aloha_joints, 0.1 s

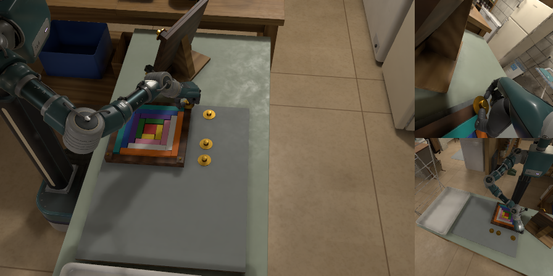R joints 69 30 -95 93 45 -42 38, 565 41 47, 6 2 -100, 74 67 6, 13, tips 18 27 107, 18 67 108, 7 43 68, -10 41 60, -22 40 54. Torso joints 732. Base. Camera 750 -902 1144, -7 59 -81, 99 12 -1
[1.207, 0.522, -1.664, 1.628, 0.783, -0.724, 0.663, 0.14, 0.018, 0.027, 0.107, 0.018, 0.067, 0.108, 0.007, 0.043, 0.068, -0.010, 0.041, 0.060, -0.022, 0.040, 0.054, 0.732, 0.000, 0.000, 0.000]

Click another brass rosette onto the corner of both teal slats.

[1.218, 0.526, -1.661, 1.640, 0.793, -0.736, 0.662, 0.14, 0.018, 0.027, 0.107, 0.018, 0.067, 0.108, 0.006, 0.044, 0.073, -0.010, 0.040, 0.064, -0.022, 0.040, 0.056, 0.732, 0.000, 0.000, 0.000]
